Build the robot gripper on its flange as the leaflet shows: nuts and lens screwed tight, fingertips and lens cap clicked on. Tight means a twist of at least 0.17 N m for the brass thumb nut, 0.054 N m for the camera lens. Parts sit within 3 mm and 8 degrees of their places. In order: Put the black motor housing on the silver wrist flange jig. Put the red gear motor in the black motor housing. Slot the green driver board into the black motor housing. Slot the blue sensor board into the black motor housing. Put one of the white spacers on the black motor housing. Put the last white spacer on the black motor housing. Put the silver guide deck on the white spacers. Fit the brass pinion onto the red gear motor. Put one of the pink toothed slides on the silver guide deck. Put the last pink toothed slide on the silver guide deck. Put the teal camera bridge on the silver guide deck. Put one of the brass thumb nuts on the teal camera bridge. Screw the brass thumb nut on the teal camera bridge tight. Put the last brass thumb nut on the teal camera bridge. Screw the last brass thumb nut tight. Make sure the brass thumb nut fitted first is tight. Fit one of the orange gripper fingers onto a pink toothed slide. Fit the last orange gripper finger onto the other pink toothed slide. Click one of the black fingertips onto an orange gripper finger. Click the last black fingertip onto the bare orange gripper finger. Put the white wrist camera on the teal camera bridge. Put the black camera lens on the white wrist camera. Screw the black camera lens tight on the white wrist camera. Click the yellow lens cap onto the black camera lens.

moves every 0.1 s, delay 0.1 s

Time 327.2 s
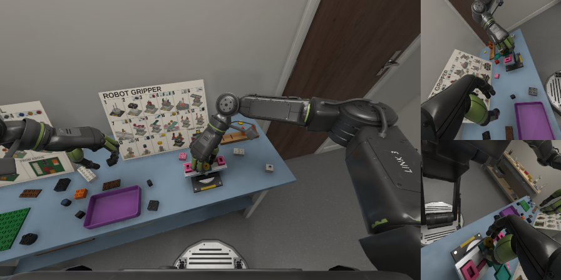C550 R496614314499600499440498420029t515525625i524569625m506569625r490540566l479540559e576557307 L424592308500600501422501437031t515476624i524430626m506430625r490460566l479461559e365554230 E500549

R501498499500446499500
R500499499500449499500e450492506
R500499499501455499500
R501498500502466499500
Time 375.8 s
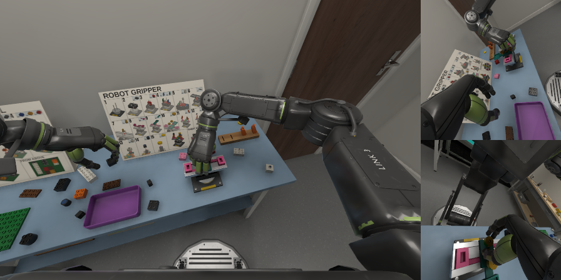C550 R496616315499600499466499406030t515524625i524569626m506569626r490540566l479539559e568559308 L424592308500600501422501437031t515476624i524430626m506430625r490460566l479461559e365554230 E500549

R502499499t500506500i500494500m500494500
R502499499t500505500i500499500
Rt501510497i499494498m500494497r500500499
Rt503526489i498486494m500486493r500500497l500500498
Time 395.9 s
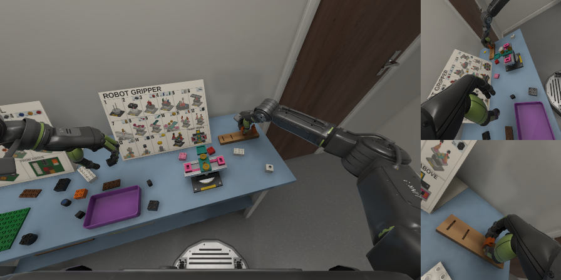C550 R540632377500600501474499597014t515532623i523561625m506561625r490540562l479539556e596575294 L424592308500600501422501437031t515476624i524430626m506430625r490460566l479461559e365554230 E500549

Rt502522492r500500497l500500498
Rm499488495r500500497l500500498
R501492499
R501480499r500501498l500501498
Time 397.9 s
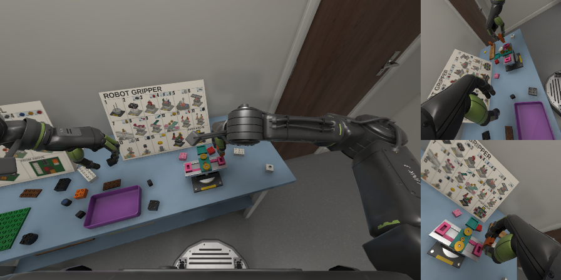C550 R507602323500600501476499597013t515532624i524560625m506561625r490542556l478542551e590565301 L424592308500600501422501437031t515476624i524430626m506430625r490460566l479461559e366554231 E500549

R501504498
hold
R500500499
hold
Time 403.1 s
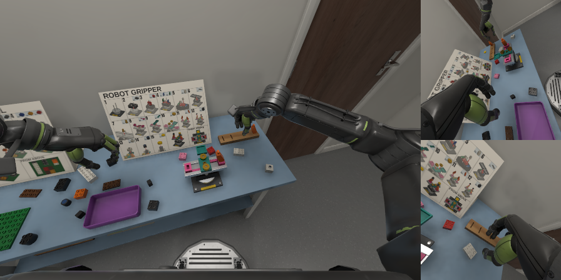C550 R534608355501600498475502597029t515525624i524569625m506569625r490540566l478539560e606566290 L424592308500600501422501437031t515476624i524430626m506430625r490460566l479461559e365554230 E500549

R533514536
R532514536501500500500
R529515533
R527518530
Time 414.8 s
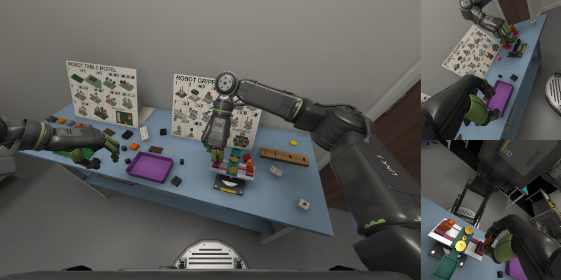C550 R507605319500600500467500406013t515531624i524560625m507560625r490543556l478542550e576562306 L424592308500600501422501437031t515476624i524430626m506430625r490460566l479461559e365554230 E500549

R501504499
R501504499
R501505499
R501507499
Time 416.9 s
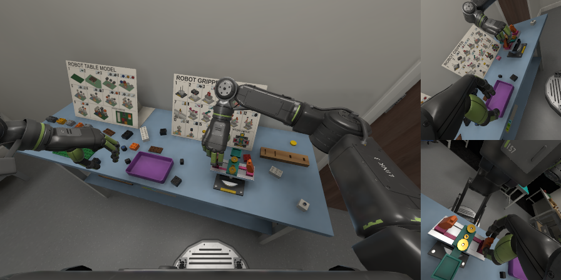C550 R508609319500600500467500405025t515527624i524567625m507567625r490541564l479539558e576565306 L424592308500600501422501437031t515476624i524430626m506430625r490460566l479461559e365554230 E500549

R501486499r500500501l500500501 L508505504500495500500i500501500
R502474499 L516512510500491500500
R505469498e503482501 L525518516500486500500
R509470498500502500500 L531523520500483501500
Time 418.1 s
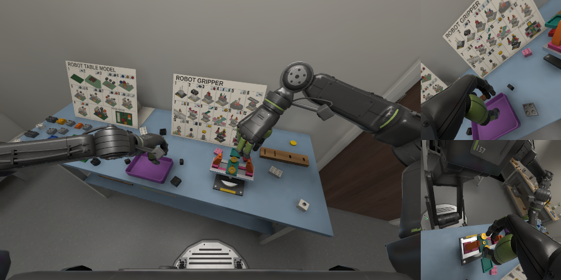C550 R535594314499600501410500456025t515527624i524567625m507567625r490540566l478539559e616557279 L458620331500600500480500402029t515475624i524431626m506431625r490460566l479461559e383559283 E500549

R543498490500534500500 L528527519501483501500
R543497490500534500500 L521526515501487500500
R542497490500534500500 L511523508500492500500
R541497490500534500500 L503517502
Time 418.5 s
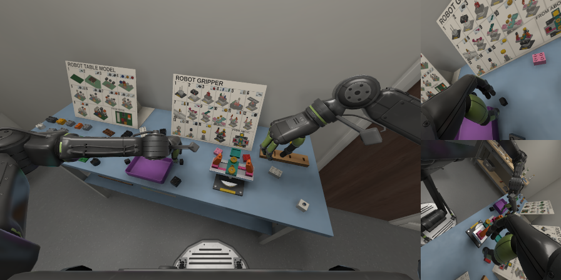C550 R553593310500600501400500507025t515527624i524567625m507567625r490540566l478539559e629555253 L468632338500600500503500400029t515475624i524431626m506431625r490460566l479461559e396566294 E500549

R541496491500534500500 L500511499
R539496491500532500500 L499506499
R532498493500526500500
R523499495500519500500
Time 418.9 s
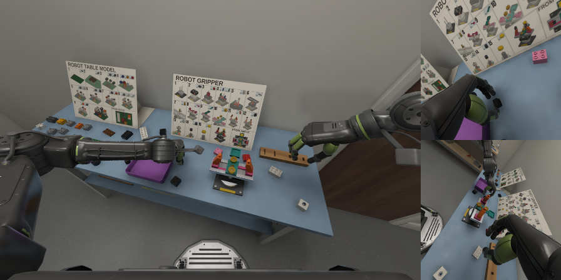C550 R571592307499600501415499553025t515527624i524567625m507567625r490540566l478539559e633552231 L469637339499600500505500400029t515475624i524431626m506431625r490460566l479461559e398568295 E500549

R512499497500511499500
hold
hold
hold
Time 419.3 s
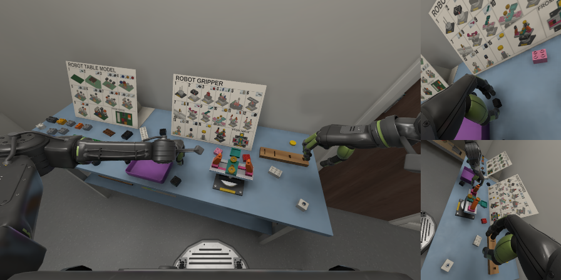C550 R576592306500600501424500565025t515527624i524567625m507567625r490540566l478539559e633551227 L469637339499600500504500400029t515475624i524431626m506431625r490460566l479461559e398568295 E500549

hold
hold
R498498498
L499498499
hold
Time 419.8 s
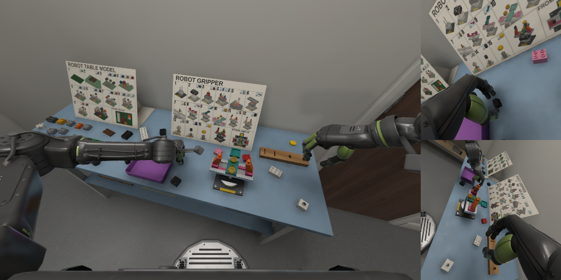C550 R575592306500600501423500564025t515527624i524567625m507567625r490540566l478539559e633551227 L469637339499600500504500400029t515475624i524431626m506431625r490460566l479461559e398568295 E500549

R498499499
hold
L499500499
L499504500
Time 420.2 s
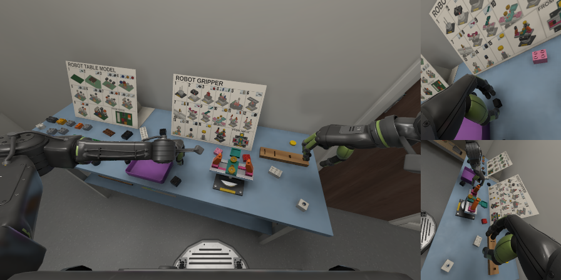C550 R575592306500600501423500564025t515527624i524567625m507567625r490540566l478539559e633551227 L469636339499600500504500400029t515475624i524431626m506431625r490460566l479461559e398568295 E500549

L499508501
L499509501501500500500
L499508500
L499505499e501500501
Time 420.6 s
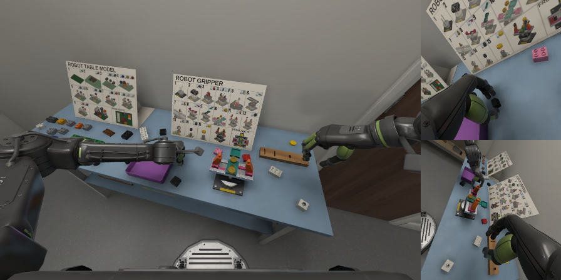C550 R575592305500600501423500564025t515527624i524567625m507567625r490540566l478539559e633551227 L469640340499600501504501400029t515475624i524431626m506431625r490460566l479461559e398570295 E500549

hold
hold
hold
Lt500496500i500506500m500505500
hold
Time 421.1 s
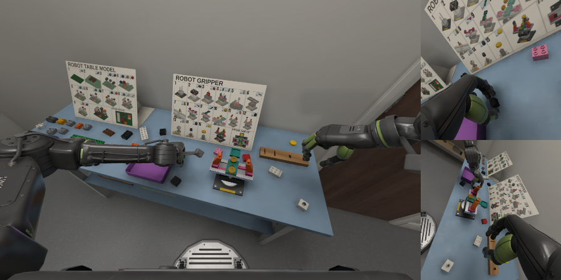C550 R575592305500600501423500564025t515527624i524567625m507567625r490540566l478539559e633551227 L469641340499600501504501400029t515475624i524431626m506431625r490460566l479461559e398570295 E500549

Lt500496500i500506500m500505500
Lt500496500i500506500m500505500
Lt500496500i500506500m500505500
Lt500501500m500506500
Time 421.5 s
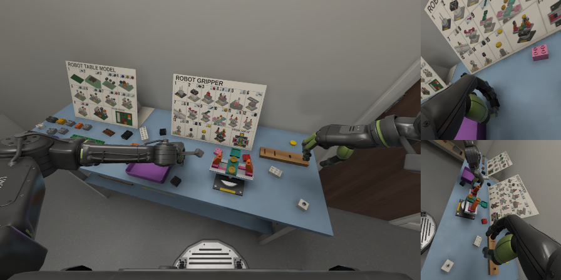C550 R575592306500600501423500564025t515527624i524567625m507567625r490540566l478539559e633551227 L469641340499600501504501400018t515471624i524438626m506437626r490460566l479461559e398570295 E500549

Lt500495498i499504498m500503498
Lt501484495i498507497m500506496r500500497l500499498
Lt503473491i498510496m499508495l501500497
Lt503474491i498511496m499510496r500500497l501499497
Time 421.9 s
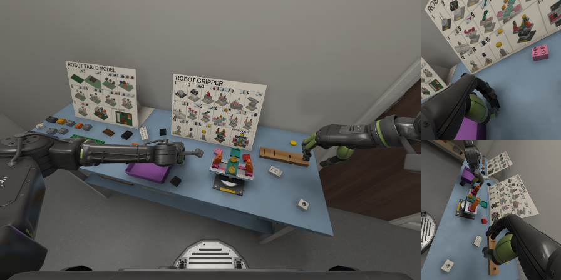C550 R575592306500600501423500564025t515527624i524567625m507567625r490540566l478539559e633551227 L469641340499600501504501400015t515470624i523440625m506440625r490460565l478461558e398570295 E500549

Lt503475491i498513495m499511495r500500497l501499498
L500491499r500500497l501500498
L500478499t502483495i499510497m500508497l500500498
L504465498r500500497l500500498
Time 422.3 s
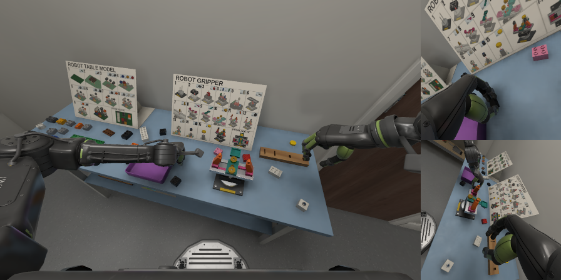C550 R575592305500600501423500564025t515527624i524567625m507567625r490540566l478539559e633551227 L469638339499600501504501400014t515469624i524440626m506439625r490460561l479460555e398568295 E500549

L510455496500502500500l500500498e502476506
L515451493500503500500r500499497l500499498
L518448493500503500500t501483494m500509496l500499498
L519449492499504500500t499483493m500512494
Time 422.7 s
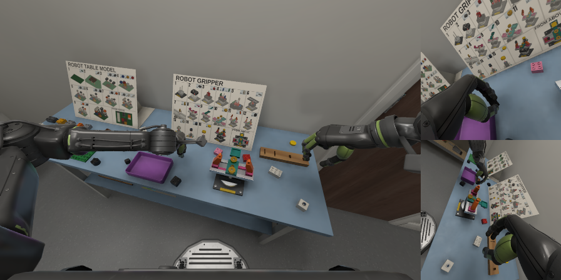C550 R575592306500600501423500564025t515527624i524567625m507567625r490540566l478539559e633551227 L474619338499600501502501400009t517466624i524445624m506438626r490460558l479460553e400558298 E500549

Re499500500 L519448492499504500500t499480492i498506497m500514493r500499499l500499499e512472509
L523452490500504500500t499483494i498505498m500513494l500499499e516471510
L530456487500505500500t498486495i499503499m500512495r500499499
L538466484500506500500t498487495i499502499m499511495r499499499
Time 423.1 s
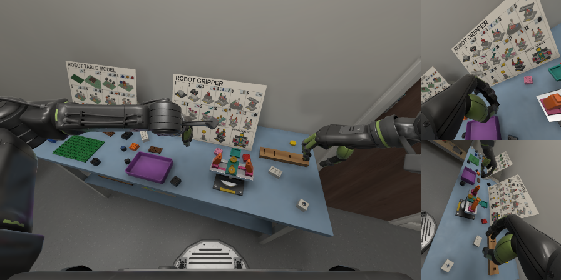C550 R575592306500600501423500564025t515527624i524567625m507567625r490540566l478539559e633551227 L482600335499600501496501400009t517466623i523445624m506438625r490459557l478458552e404549301 E500549

L544477483500507500500
L548487481500507500500r499498499
L549494480500507500500e546493514
L550498480500507499500e548495511
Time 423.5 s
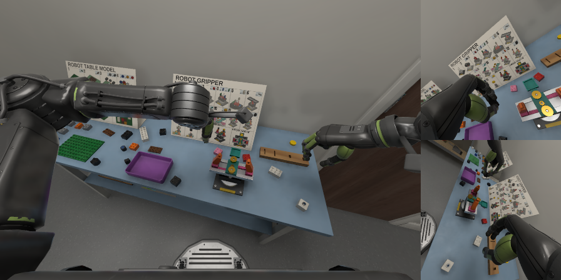C550 R575592306500600501423500564025t515527624i524567625m507567625r490540566l478539559e633551227 L504589326499600501485501401010t516466623i523444624m505438626r489457556l478458551e426542309 E500549

L550499480500507499500e548497508
L550501480500508499500e548499505
L546503481500508500500e545502502
L535508485500506500500e536504500
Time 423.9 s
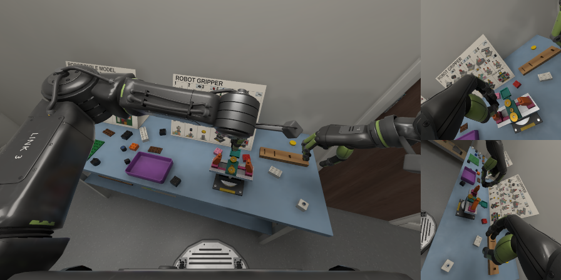C550 R575592305500600501423500564025t515527624i524567625m507567625r490540566l478539559e632551227 L526590317499600501474501403010t516466623i523444624m505438626r489457556l478458551e446542311 E500549

L518514491t497487496
L504515497
L499510499
L498504499i500502500
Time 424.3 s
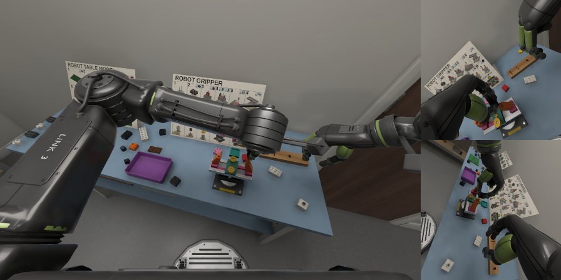C550 R575592306500600501423500564025t515527624i524567625m507567625r490540566l478539559e632551227 L533596314499600501471500404010t515466623i523445624m505438626r489457556l478458551e451544311 E500549

hold
hold
hold
L499499499
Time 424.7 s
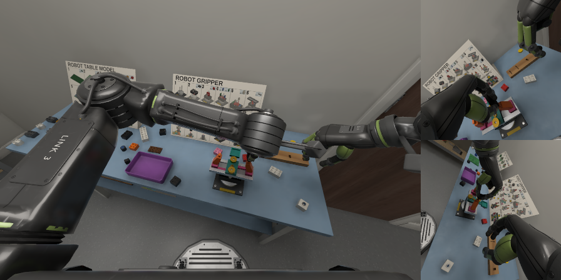C550 R575592305500600501423500564025t515527624i524567625m507567625r490540566l478539559e632551227 L533596314499600501471501404010t515466624i523445625m505438626r489457556l478458551e451545311 E500549

hold
hold
L499501499498504499500
L499502500496509499500t497487495m500512494
L499503500495511499500
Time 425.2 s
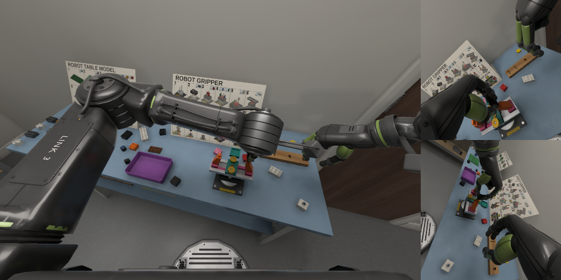C550 R575592306500600501423500564025t515527624i524567625m507567625r490540566l478539559e632551227 L533597314500600498465498406010t515466623i523445625m505438626r489457556l478458551e448546311 E500549

L499502500495511499500
L499501499497507499500
hold
hold
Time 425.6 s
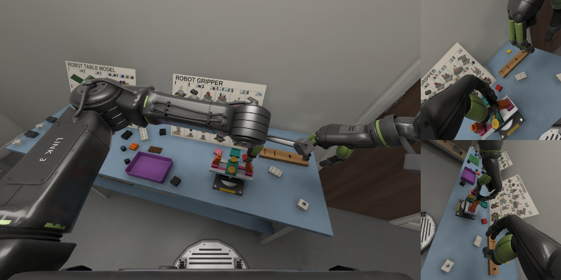C550 R575592305500600501423500564025t515527624i524567625m507567625r490540566l478539559e632551227 L533598314500600493455494411010t514467623i523445624m505438625r489457556l478458551e445548311 E500549

hold
hold
hold
L498499498502500499500
L499499497504500498500
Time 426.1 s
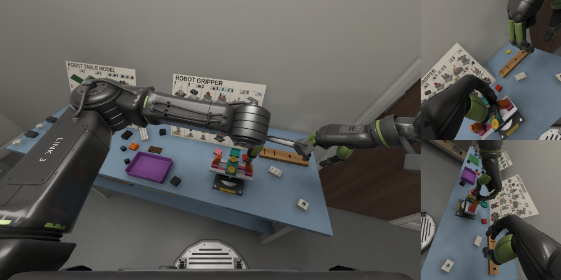C550 R575592305500600501423500564025t515527624i524567625m507567625r490540566l478539559e632551227 L533598314501600494455494411010t514467623i523445624m505438625r489457556l478458551e445548312 E500549

L499499497503500498500
L499499498
hold
hold
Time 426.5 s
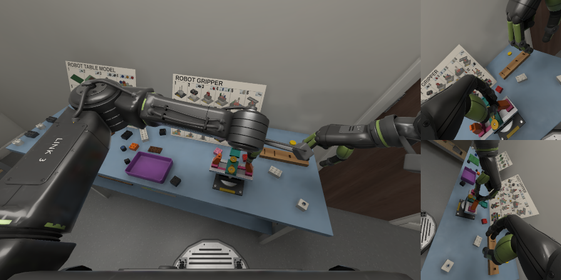C550 R575592305500600501423500564025t515527624i524567625m507567625r490540566l478539559e632551227 L533598313503600497455498411010t514467623i523445624m505438625r489457556l478458551e445548312 E500549

Lt499487496i500500499m500513494
hold
hold
L499500499502500500500
L499502499503500500500
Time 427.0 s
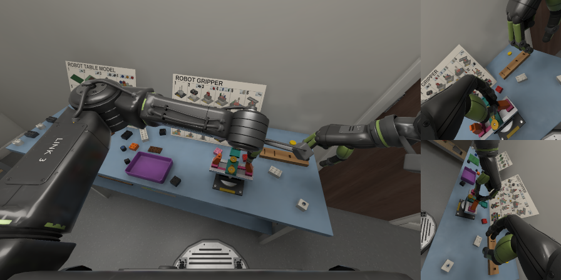C550 R575592305500600501423500564025t515527624i524567625m507567625r490540566l478539559e632551227 L533598313503600497455499411010t514467623i524445624m505438625r489457556l478458551e445548312 E500549

L499503499t499486495i499501500m500513493
L498503499501500500500
Lt499485495m500514493
L499501499t499484494i500502500
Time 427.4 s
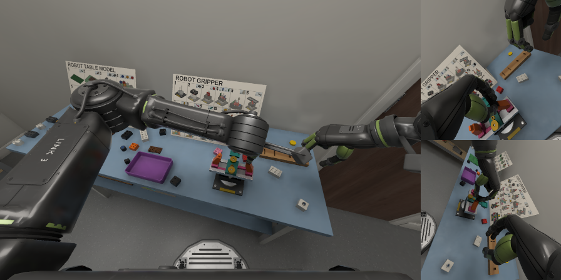C550 R575592306500600501423500564025t515527624i524567625m507567625r490540566l478539559e632551227 L533599314502600500455501411010t514466623i523445624m505438625r489457556l478458551e445548312 E500549

Lt500481493i500503499m500515492
Lt500479492i499504499m500516492
hold
L499501499i499503499
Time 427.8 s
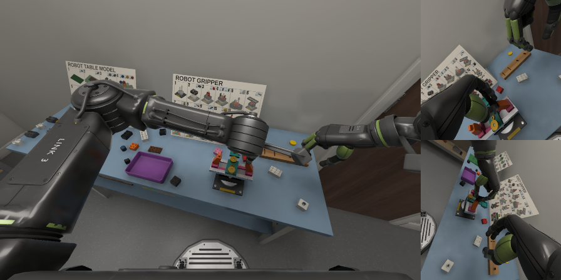C550 R575592306500600501423500564025t515527624i524567625m507567625r490540566l478539559e632551227 L533600314502600500455501411009t515466623i523445624m505438624r489457556l478458551e445549312 E500549

L499503499
L499505499
L499505499
L499506499
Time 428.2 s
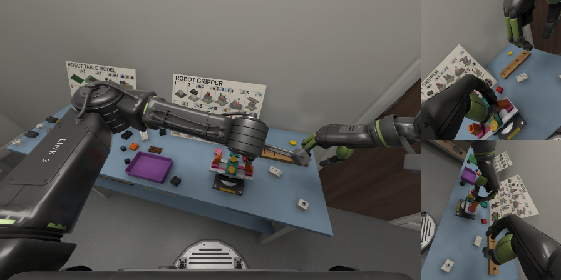C550 R575592306500600501423500564025t515527624i524567625m507567625r490540566l478539559e633551227 L533600314503600500455501411009t515466623i523446624m504438624r489457556l478458551e445549312 E500549

L499507499
L498507499
L498508499
hold
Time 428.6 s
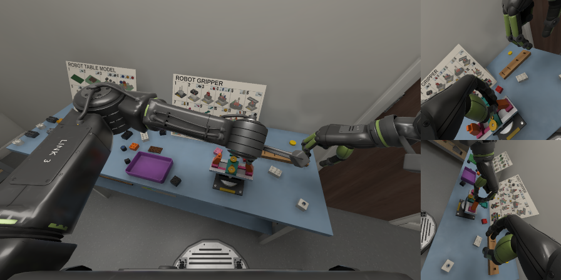C550 R575592306500600501423500564025t515527624i524567625m507567625r490540566l478539559e633551228 L533601314503600500455501411009t515466623i523446624m504439624r489457556l478458551e445550312 E500549

hold
L499502499
L499500499e501497500
L499498500e500495500
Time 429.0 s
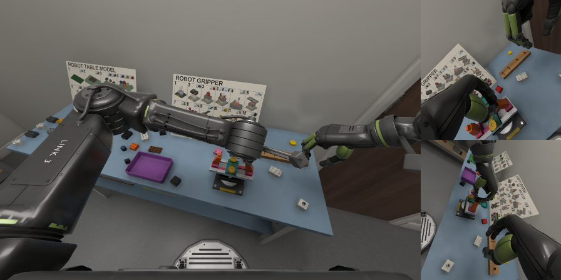C550 R575592306500600501423500564025t515527624i524567625m507567625r490540566l478539559e633551227 L533602314503600500455501411009t515466623i523446624m504439624r489457556l478458551e445550312 E500549

L499496499
Lt498480492i500502499m501517492
L499496499
hold
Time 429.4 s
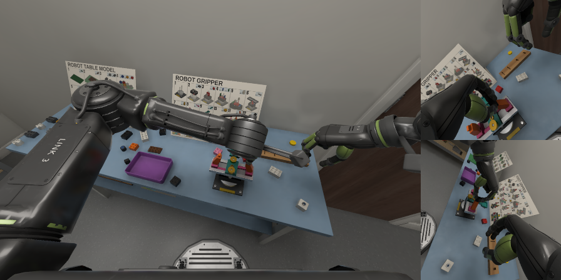C550 R575592305500600501423500564025t515527624i524567625m507567625r490540566l478539559e632551227 L533601313502600500455501411009t515466623i523446624m505438625r489457556l478458551e445549312 E500549

hold
hold
L498499499500502499500
L498500498500504499500
